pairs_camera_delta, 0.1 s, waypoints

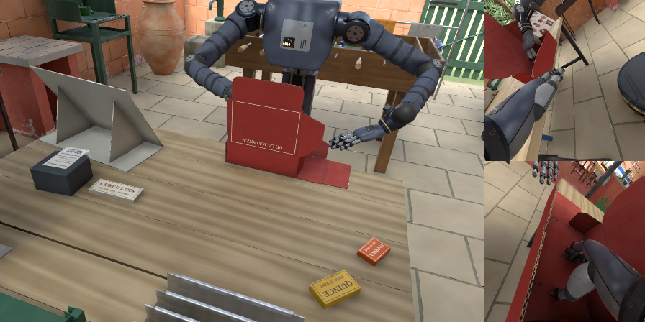R 59 -32 1261, -5 86 51, 82 33 -48, 68, tips 15 4 124, 21 87 125, 4 87 125, -13 89 122, -27 90 109. L 419 -28 1309, -20 84 51, 98 18 8, 29, tips 56 -104 74, 27 -143 97, 4 -154 102, -18 -145 97, -40 -123 85. Base. Camera 1422, 5 -85 -52

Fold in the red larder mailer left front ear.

R: position x=-3 y=+6 z=+6 rotation rx=+0.7 ry=+0.1 rz=+0.1 grip=-2 thumb thumb_x=+1 thumb_y=+2 thumb_z=+0 index index_x=+0 index_y=+0 index_z=+0 middle middle_x=+0 middle_y=+1 middle_z=+1 ring ring_x=+0 ring_y=+0 ring_z=+0 little little_x=+0 little_y=+0 little_z=+0 | L: position x=-30 y=-14 z=+39 rotation rx=+0.3 ry=+2.2 rz=+0.4 grip=-1 thumb thumb_x=+0 thumb_y=+0 thumb_z=+0 index index_x=+0 index_y=+1 index_z=+0 middle middle_x=+0 middle_y=+0 middle_z=+0 ring ring_x=+0 ring_y=+0 ring_z=-1 little little_x=+0 little_y=+0 little_z=+0 | base forward=+0 left=+0 turn_left=+0.0
